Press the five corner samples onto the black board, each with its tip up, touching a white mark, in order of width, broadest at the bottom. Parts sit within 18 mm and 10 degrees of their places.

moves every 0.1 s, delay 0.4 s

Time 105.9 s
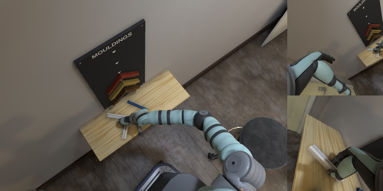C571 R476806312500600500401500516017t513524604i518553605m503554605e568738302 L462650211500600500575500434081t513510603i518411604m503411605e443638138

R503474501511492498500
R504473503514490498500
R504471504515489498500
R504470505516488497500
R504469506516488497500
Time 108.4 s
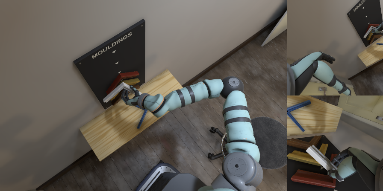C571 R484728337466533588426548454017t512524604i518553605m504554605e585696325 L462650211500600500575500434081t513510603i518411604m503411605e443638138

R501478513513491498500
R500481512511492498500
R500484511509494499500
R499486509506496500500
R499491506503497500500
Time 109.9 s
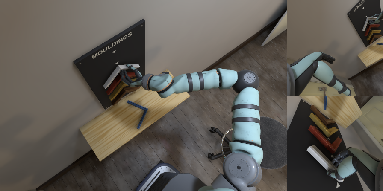C571 R482707351441499581442570458017t513524604i518553605m504554605e593682325 L462650211500600500575500434081t513510603i518411604m503411605e443638138

hold
hold
hold
Rt501508498i499495499m500497499
R499498501t500501500i500500501m500499500
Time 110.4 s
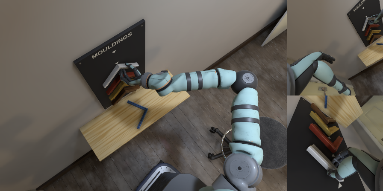C571 R481707353441499580442570458017t513523604i518553605m504553605e591682325 L462650211500600500575500434081t513510603i518411604m503411605e443638138

R500498501t500499500i500501500m500501500
R501498500t500498500i500501500m500502500
Rt500498500i500503500m500502500
R502499498500500500500t500498500i500503500m500503500
R507498491t500494500i500510500m500507500
R512499484t500496500
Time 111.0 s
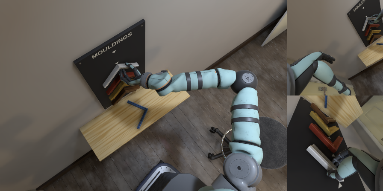C571 R481707353441499580442570458020t513522605i518554606m504555605e591682325 L462650211500600500575500434081t513510603i518411604m503411605e443638138

R512502483497503501500t500497500i500505500
R511506484493506502500t500503500i500497500m500498500
R509510485489509503500t500507499i500495499m500498500
R507513486486511504500t500503500i500498500
R506516488485512504500t500503500i500498500
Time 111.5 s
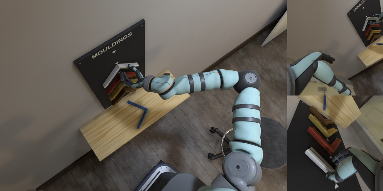C571 R483708350441499580442570458032t513517604i518562606m504561605e594682325 L461650212500600500575500434081t513510603i518411604m503411605e443638138

R506519489485512504500t501507499i499495499m500498500
R506520489486512504500t500501500i500499500m499500500
R505521490486512504500t500498500m500499500
R505523491485512504500
R505525491485512504500i500501500
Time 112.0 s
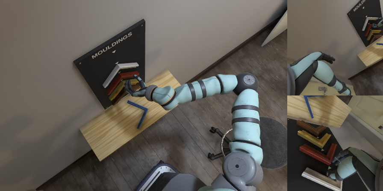C571 R489716342457516589429555456025t513521604i518559605m504560605e594687325 L462650212500600500575500434081t513510603i518411604m503411605e443638138

R505526492486512504500
R504526493486512505500
R504527493485512505500
R504527492485512504500
R504527493485512504500
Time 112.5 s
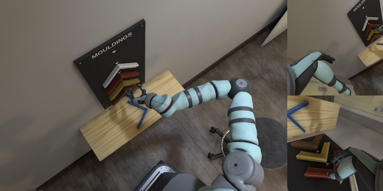C571 R492729338474536589417539460025t513521604i518558605m504559605e592696324 L462650211500600500575500434081t513510603i518411604m503411605e443638138

R505528494485512504500e499515496
R504528494486511504500
R504528494486512504500
R504527495485512504500
R504528495485512504500
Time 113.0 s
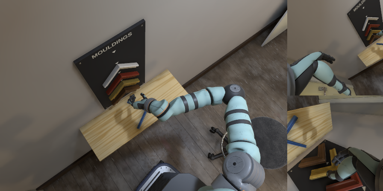C571 R494747334491561579406520474025t513521604i518558605m504559605e591707322 L462650211500600500575500434081t513510603i518411604m503411605e443638138

R504528495486512504500
R504528495486512505500
R504527496485511505500
R504526496485511504500
R504526496486512504500
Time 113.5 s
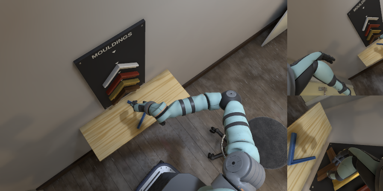C571 R496764330502581559401507492025t513521604i518558605m504559605e591716318 L462650212500600500575500434081t513510603i518411604m503411605e443638138

R504525497486512504500
R503524497485512504500
R504523497486512504500
R504521497487511504500
R503520497488510504500
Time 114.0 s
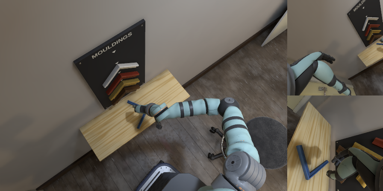C571 R498780328505594534401500514025t513521604i518558605m504559605e592725313 L462650211500600500575500434081t513510603i518411604m503411605e443638138

R503518497489509504500
R503515498492507503500
R502511498495504502500
R501508499497503501500
R501503499
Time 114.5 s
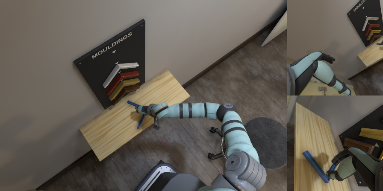C571 R500793325502600508406499535025t513521604i518558605m504559605e592732309 L462650211500600500575500434081t513510603i518411604m503411605e443638138

R501500499499500500500
hold
hold
R500505500
R500513500t500502500i500498500m500498500
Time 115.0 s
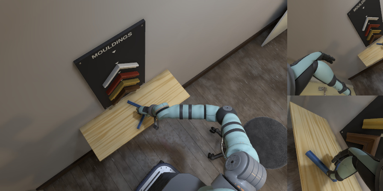C571 R500798325500600500409500541025t513521604i518558605m504559605e592735307 L462650211500600500575500434081t513510603i518411604m503411605e443638138

R501514499t500504500i500496500m500496500
R501511499i500496500m500496500
R501507499t500504500i500496500m500496500
R501504500t500503500i500495500m500496500
Rt500503500m500496500
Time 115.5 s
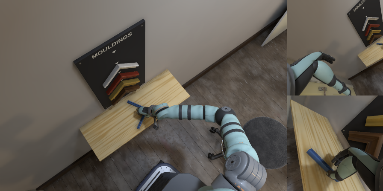C571 R500802325500600499409500541024t513521604i518557605m504558605e591735306 L462650211500600500575500434081t513510603i518411604m503411605e443638138

R500499499t500503500i500495500m500496500
Rt500499500i500501500m500496500
Rt500502499i500498499m500500499
Rt501509498i499494498m500499499
Rt501516495i499490497m500497498
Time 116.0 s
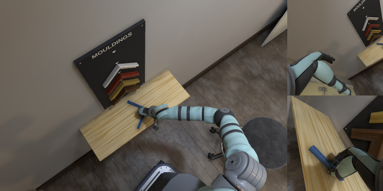C571 R500806325500600499409500541013t513526604i518551605m504552605e590737305 L462650211500600500575500434081t513510603i518411604m503411605e443638138

Rt501516495i499490497m500496499
Ri500489496m500495498
hold
hold
R502491498
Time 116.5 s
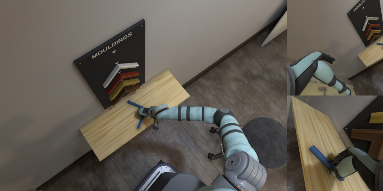C571 R500806325500600500409500541011t513527604i517550605m504551605e590737305 L462650211500600500575500434081t513510603i518411604m503411605e443638138

R503484496501500500500
R503479495504497499500
R504476494507494498500
R503473494510491497500
R502471494513489496500
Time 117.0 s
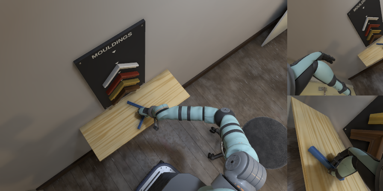C571 R501803325500600500409500541010t513527604i518550605m504551605e591737305 L462650212500600500575500434081t513510603i518411604m503411605e443638138

R501469496515488496500
R500467498515488496500
R499466500514488496500
R499465501514488495500
R498464503515488495500e496479514
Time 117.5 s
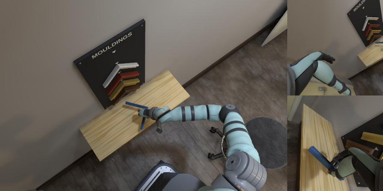C571 R502790322504598519404499526010t513527604i518550605m504551605e595732308 L462650211500600500575500434081t513510603i518411604m503411605e443638138

R497463504514488496500
R496463504514488496500
R495462505515488496500
R495461506515488495500
R495461507514488495500
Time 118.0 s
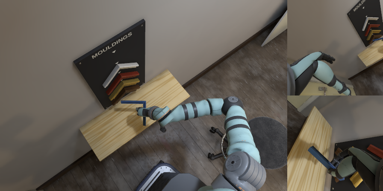C571 R501771324504589546400503504010t513527604i518550605m504551605e595723314 L462650212500600500575500434081t513510603i518411604m503411605e443638139

R495462507514488496500t503515495
R495462507515488496500
R495461508515488496500
R495461508514488496500
R495462509514489496500
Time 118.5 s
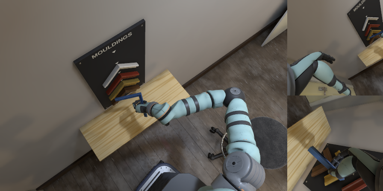C571 R498750329498573569402513483010t513527604i518550605m504551605e592712320 L462650211500600500575500434081t513510603i518411604m503411605e443638138

R495462509515489496500
R494463509515488496500
R494463510514488496500
R495464510514488496500
R495465510515488496500
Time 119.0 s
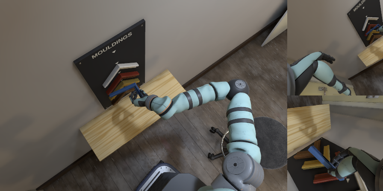C571 R495731334487554583409527468010t513527604i518550605m504551605e591699324 L462650211500600500575500434081t513510603i518411604m503411605e443638138

R495465510515488496500
R494466510515488496500
R494468510515488496500
R495470510515488496500
R495472510514489496500
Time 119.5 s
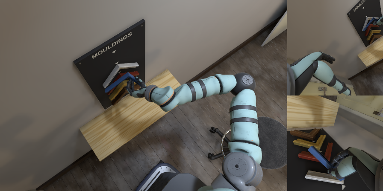C571 R491711340470531590420544458010t513527604i518550605m504551605e592688325 L462650212500600500575500434081t513510603i518411604m503411605e443638138

R495475509513490496500
R496478508511491497500
R497480507508493498500
R497485505506495499500
R498489504504497499500
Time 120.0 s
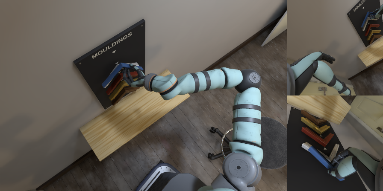C571 R486693346450508586436563457010t513527604i518550605m504551605e593680325 L462650212500600500575500434081t513510603i518411604m503411605e443638138

hold
R500497500
hold
hold
R498499503500500501500
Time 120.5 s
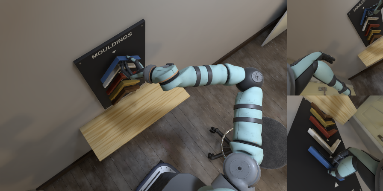C571 R484685349442500581443570458010t513527604i518550605m504551605e593676325 L462650212500600500575500434081t513510603i518411604m503411605e443638138

R496500507499499501500
R496499506499499501500
R496498505
R497498504
R498499503
